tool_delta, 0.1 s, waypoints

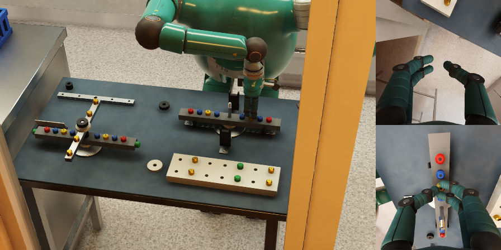R 153 1232 1440, 0 100 1, -21 1 -98, 0, tips 0 -7 143, 12 10 147, -12 3 144. L 328 1152 1235, -1 100 -3, -16 3 99, 19, tips 0 19 145, 12 -17 147, -12 -17 146. Base. Camera 1303, -2 66 75, 100 4 0

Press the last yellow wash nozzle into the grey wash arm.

R490502464500500500527t500483503i500512500m500519503 L500500499500500500501t500500500i500500500m500500500 B500500500
